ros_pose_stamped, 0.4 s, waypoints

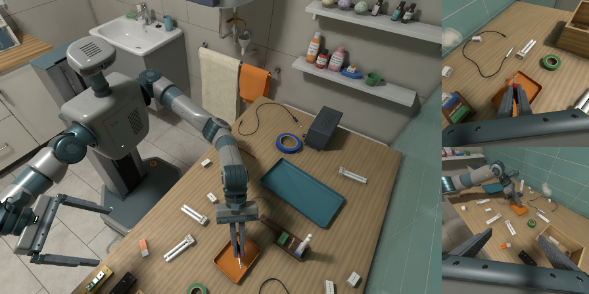R 466 -412 238, 62 43 -65, 57 -82 -1, 128. L 788 -211 60, 35 -49 -80, -81 -59 1, 11. Base. Camera 869 -460 884, -33 56 -76, 86 50 0
right_pose: {position: {x: 0.4663, y: -0.4120, z: 0.2378}, orientation: {x: -0.868, y: -0.268, z: -0.398, w: 0.127}}
right_gripper: {position: 0.1280}
left_pose: {position: {x: 0.7877, y: -0.2115, z: 0.0600}, orientation: {x: 0.847, y: -0.429, z: 0.280, w: 0.145}}
left_gripper: {position: 0.0115}
base: {forward: 0.0000, left: 0.0000, turn_left: 0.000}

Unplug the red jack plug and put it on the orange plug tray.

right_pose: {position: {x: 0.4664, y: -0.4116, z: 0.2378}, orientation: {x: -0.868, y: -0.269, z: -0.398, w: 0.127}}
left_pose: {position: {x: 0.7884, y: -0.2094, z: 0.0221}, orientation: {x: 0.847, y: -0.428, z: 0.282, w: 0.144}}
left_gripper: {position: 0.0005}
